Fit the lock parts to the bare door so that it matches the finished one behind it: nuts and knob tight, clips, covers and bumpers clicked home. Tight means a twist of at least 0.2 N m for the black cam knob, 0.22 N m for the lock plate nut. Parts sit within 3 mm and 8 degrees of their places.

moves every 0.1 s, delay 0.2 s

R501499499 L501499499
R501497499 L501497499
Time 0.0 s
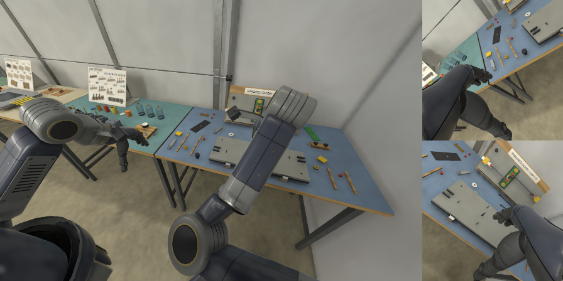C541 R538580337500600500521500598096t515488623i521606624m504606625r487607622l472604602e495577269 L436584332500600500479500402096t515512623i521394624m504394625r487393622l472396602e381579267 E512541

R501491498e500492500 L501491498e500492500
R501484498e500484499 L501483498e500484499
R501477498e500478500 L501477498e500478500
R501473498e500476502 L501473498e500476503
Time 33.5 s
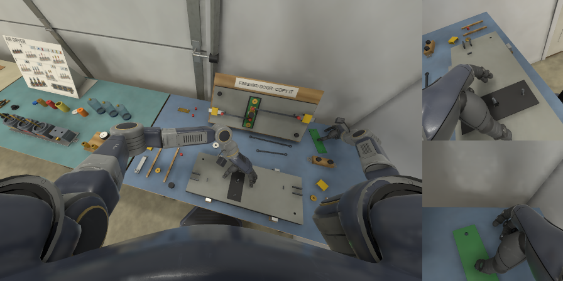C560 R657665355475594524571500571049t517503624i515590625m506544574r490540566l479539559e614591259 L529651290488592463404498528096t515512623i523394624m506394625r490460566l479461560e436593307 E500560

R508501489
R508501489t494500499
R504501492t495500500
R501500496
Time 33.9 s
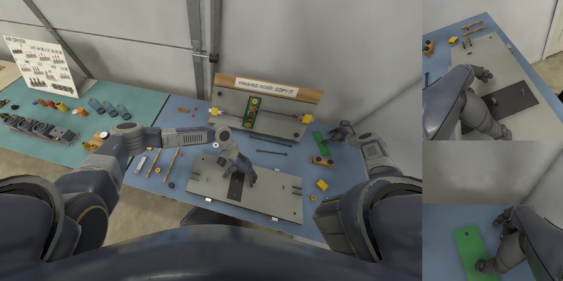C560 R661665351475594524571500570048t516504624i515590625m506544574r490540566l479539559e615591258 L529651290488592463404498528096t515512623i523394624m506394625r490460566l479461560e436593307 E500560

R500498498
R500495498
R499489498
R499485498t500500501
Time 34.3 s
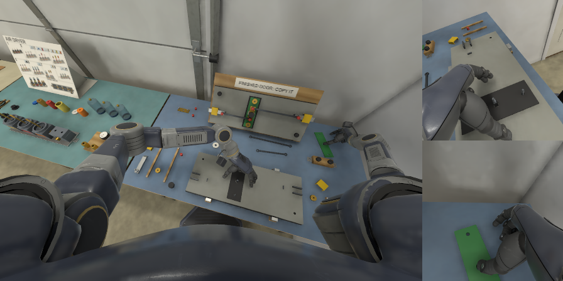C560 R662664350475594524571501570048t513503624i515590625m506544574r490540566l479539559e615590257 L529651290488592463404498528096t515512623i523394624m506394625r490460566l479461560e435593307 E500560

R499489498t503500500
R498495499
L499500499
hold
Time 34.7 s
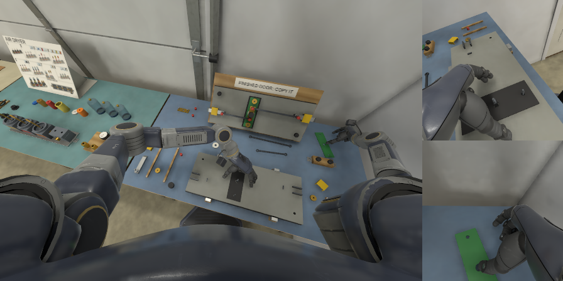C560 R662660350476594524571500571048t513504624i515590625m506544574r490540566l479539559e616589255 L529651290488592463404498528096t515512623i523394624m506394625r490460566l479461560e435593307 E500560

hold
hold
hold
R496499496499508499500t501502498i500495493 L498494499t500487502i500512502m500507501
R492501494498516499500t501508492i500489484e504495488 L497488499t500482502i500517502m500513501
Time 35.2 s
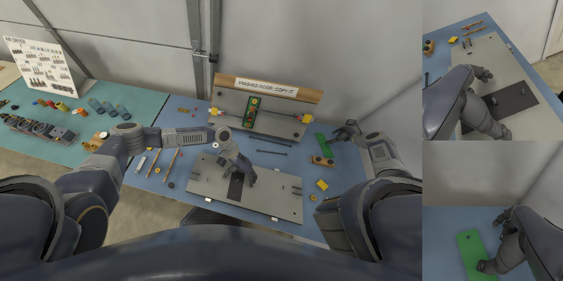C560 R662660350476594524571500571048t514504624i515590625m506544574r490540566l479539559e616589255 L529651290488592463404498528096t515512623i523394624m506394625r490460566l479461560e435593307 E500560

R490501494499518499500t501510485i500491486e500502489 L497486499t500483501m500512500
R489501494500520500500t501516494i501492502m500500499r500500499l500500499e495510492 L493486500501500500500t500488500i501511500m500511500
R489501493500523500500t499500496i500500497m500500501r500500499l500500501 L484487501502499500500t500488500i501510500m500511500
R489502492500525499500t499501497i500499498m500500501 L477487501502498500500t500484500i500510500m500512500e477492498
